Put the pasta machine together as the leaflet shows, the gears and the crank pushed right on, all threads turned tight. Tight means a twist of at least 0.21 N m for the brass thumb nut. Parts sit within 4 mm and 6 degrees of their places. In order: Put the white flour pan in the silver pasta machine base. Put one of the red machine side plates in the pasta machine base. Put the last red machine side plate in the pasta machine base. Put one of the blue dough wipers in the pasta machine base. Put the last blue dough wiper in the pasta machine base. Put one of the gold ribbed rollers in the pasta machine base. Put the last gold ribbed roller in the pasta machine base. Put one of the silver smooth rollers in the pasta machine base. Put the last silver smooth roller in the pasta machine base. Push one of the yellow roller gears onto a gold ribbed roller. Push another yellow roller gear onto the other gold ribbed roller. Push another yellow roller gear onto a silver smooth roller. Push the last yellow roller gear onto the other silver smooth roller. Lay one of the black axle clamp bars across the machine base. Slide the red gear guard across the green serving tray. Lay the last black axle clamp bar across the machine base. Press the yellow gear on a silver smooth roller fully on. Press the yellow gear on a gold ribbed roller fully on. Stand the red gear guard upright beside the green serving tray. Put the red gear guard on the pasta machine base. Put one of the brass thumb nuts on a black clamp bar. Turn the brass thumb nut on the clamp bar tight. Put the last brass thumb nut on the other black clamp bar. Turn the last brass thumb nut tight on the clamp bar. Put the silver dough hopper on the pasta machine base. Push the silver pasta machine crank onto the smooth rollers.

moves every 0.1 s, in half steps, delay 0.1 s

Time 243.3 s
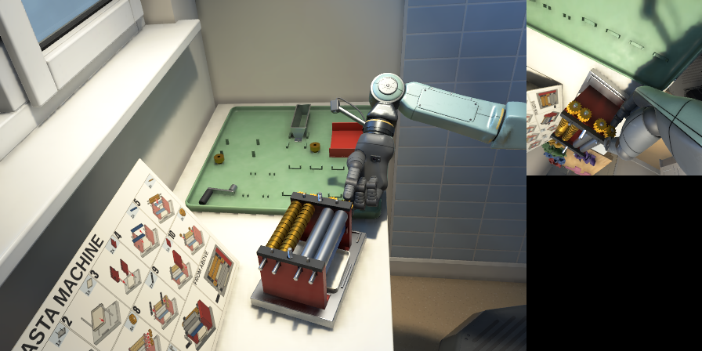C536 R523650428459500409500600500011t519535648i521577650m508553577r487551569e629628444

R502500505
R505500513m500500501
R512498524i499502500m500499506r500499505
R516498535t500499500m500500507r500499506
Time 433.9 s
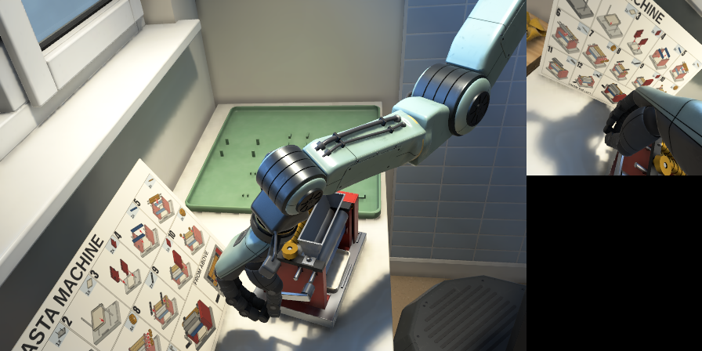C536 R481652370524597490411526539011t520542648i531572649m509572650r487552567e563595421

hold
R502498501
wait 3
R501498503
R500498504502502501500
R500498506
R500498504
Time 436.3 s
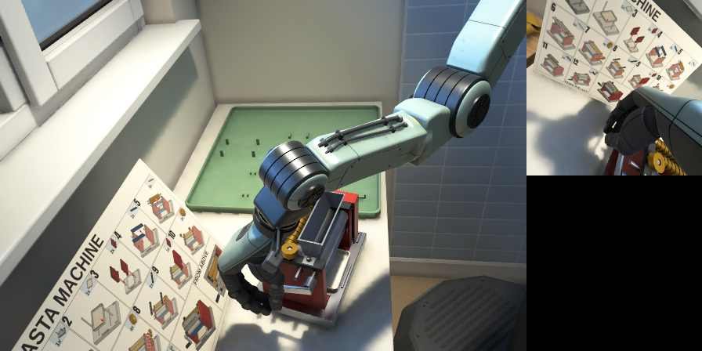C536 R482652373524597492411525539011t520542648i531572649m509572650r487552567e564597422

R504498510498498499500
R507500514
R508500516
R506498511
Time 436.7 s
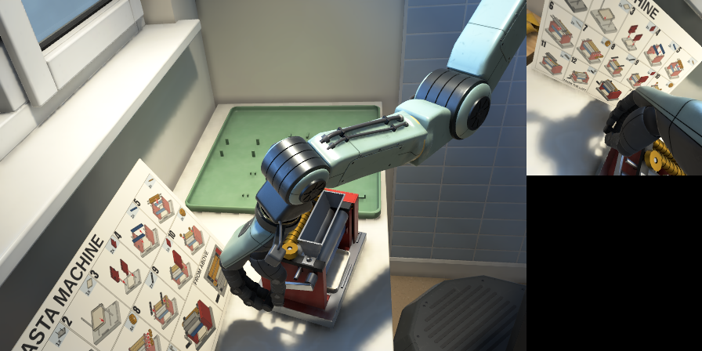C536 R483652375524597491411526538011t520542648i531572649m509571650r487552567e565599424

R504498506t503532486i498485494m498482491
R503500503500500500500
hold
hold
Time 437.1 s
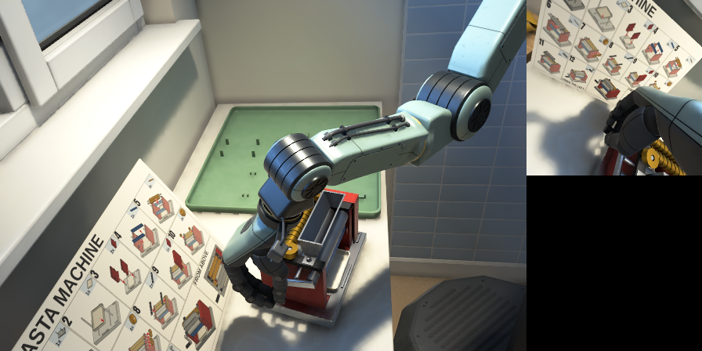C536 R484652376524597491411525538011t520542648i531572649m508571649r487552567e567601425

R501498503
Rt502524491i498488496m499487494
Rt500508498i499496499m500496498
Rt500499500i500501500m500501500
hold
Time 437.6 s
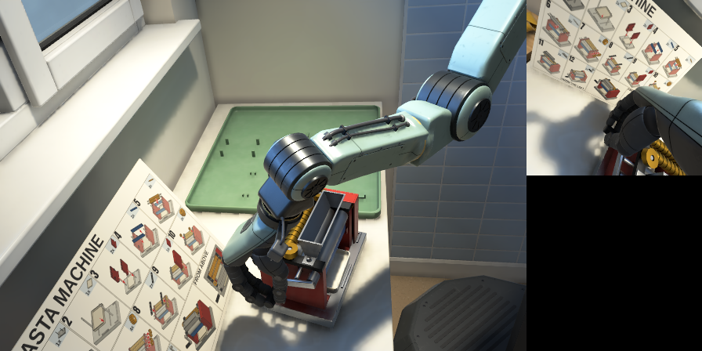C536 R484652376524597491411525538013t521541649i531573650m508572650r487552567e567601425

Ri500501500m500501500
R500496500t500500499
R501492498502496501500t499496500i500504500m500504500r500498504
R507490492513488501500t499494500i500505500m500505500r500499506
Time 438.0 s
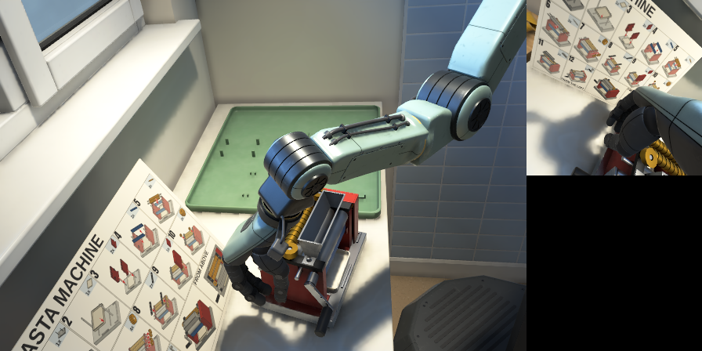C536 R484651376524597492411525538014t521540648i531574650m508573650r487552567e566601425

R517492485522480500500i500504500r500499506
R524494479530474501500i500501500r500499506
R527498476534472501500m500501500r500498505
R527500481530474501500r500498505
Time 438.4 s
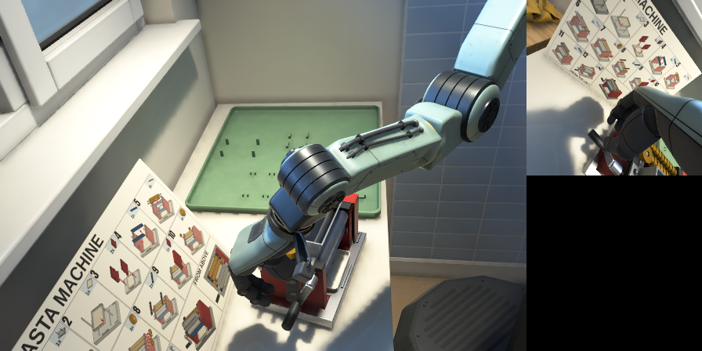C536 R488649374523596513406519527024t520535648i531578650m508578650r487550575e568598420

R523500492523478501500
R517500505513488499500
R513500512504496500500r500500501
R509500515
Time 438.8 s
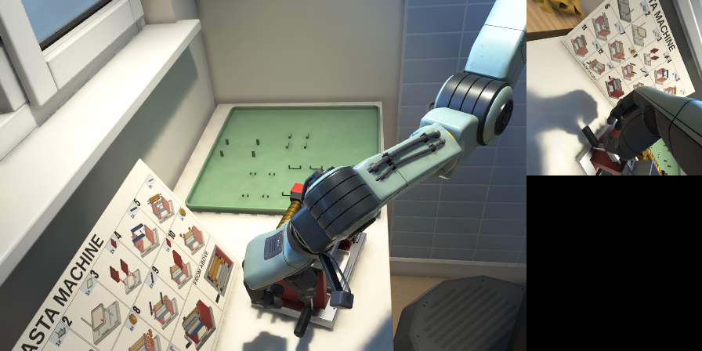C536 R492649373520593530403515517024t521535648i531578650m508578650r487548579e571598416

R507500516t498499501
R504500512t497498501
R503502508
Rt497498500
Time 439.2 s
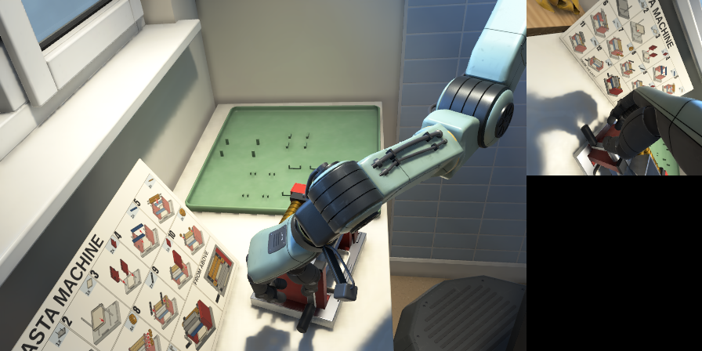C536 R493649376520593530403515517024t521535649i531578650m508578650r487548580e572600418

Rt496498500
R501500503
Rt495497500
hold
R499496497
R497492492
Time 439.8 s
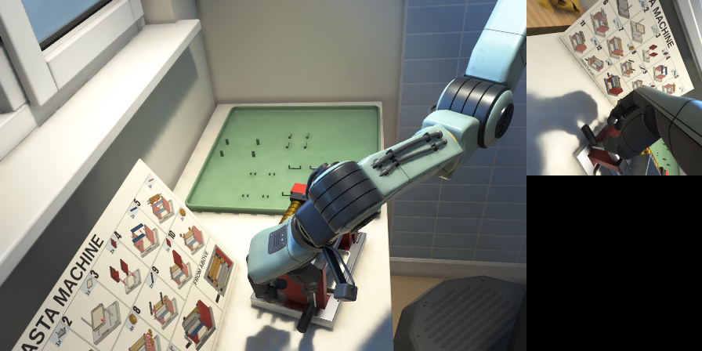C536 R493649376520593530403515517024t521535648i531578650m508578650r487548580e573600418

R492478484t495497500
R488468478
R489468478t501501500
R493478486t503502500
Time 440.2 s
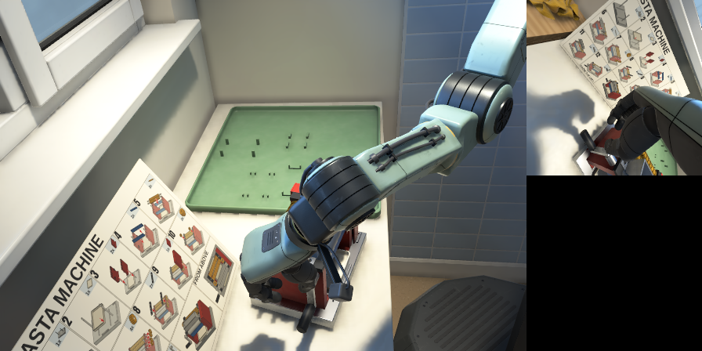C536 R491644372520593530403515517027t516532648i531578650m508578650r487548580e570596415

R496486494
Rt502501500
R500498500
hold
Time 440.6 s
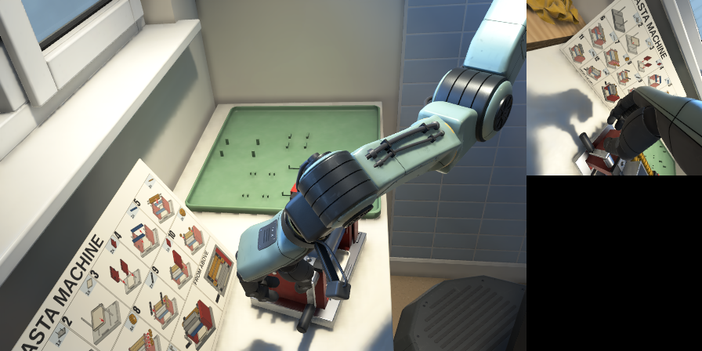C536 R490642371520593530403515517025t519534649i531578650m508578650r487548580e569594413

hold
R496500490t501496500i499504500m500504500
R489500478t500493500i499508500m500508500
R484498465t500490500i500511500m500511500
R480500455t500489500i500511500m500511500
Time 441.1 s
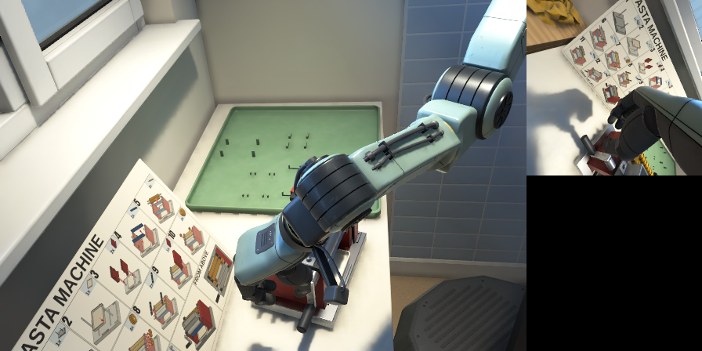C536 R489642368520593530403515517032t519530649i530582650m508582650r487548580e568591411

R483500458t500489500i500510500m500510500
R486498471
R493498484
hold
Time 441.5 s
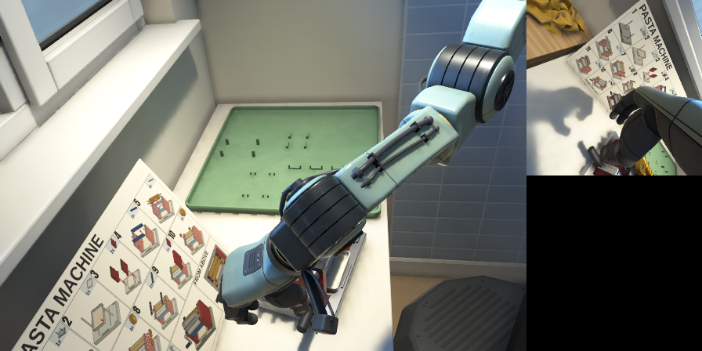C536 R485642360520593530403516517057t519518649i531594650m508595650r487548580e563579404

hold
hold
hold
hold
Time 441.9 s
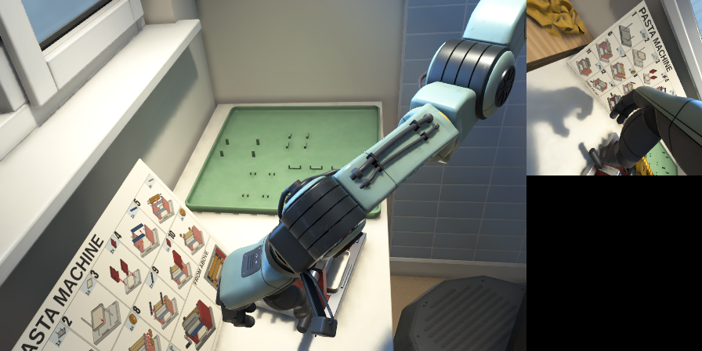C536 R485642359520593530403515517060t519517649i530595650m508595650r487548580e563578404

hold
hold
hold
hold
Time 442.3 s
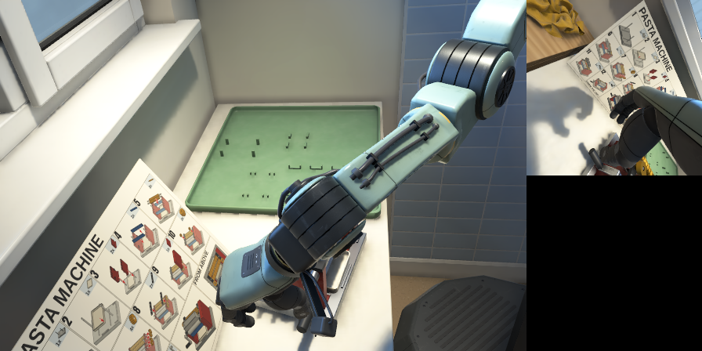C536 R485642359520593530403515517060t519517649i530595650m508595650r487548580e563578404

hold
hold
hold
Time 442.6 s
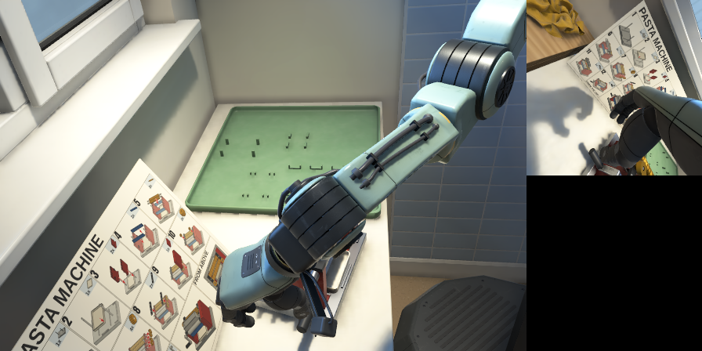C536 R485642359520593530403515517060t519517649i530595650m508595650r487548580e563578404

hold
hold
hold
hold
hold
hold
hold
hold
hold
hold
hold
hold
hold
hold
hold
hold
hold
hold
hold
hold
R500500500
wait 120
done
